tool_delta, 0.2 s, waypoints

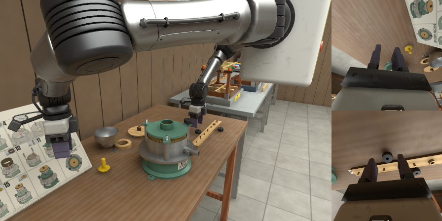R 165 447 1058, 0 100 0, 55 0 84, 51. L -287 316 546, 0 100 0, -24 0 97, 30. Base. Camera 505, 0 34 94, 100 -1 0

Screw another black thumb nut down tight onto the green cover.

R501500512 L500500500 B500500500
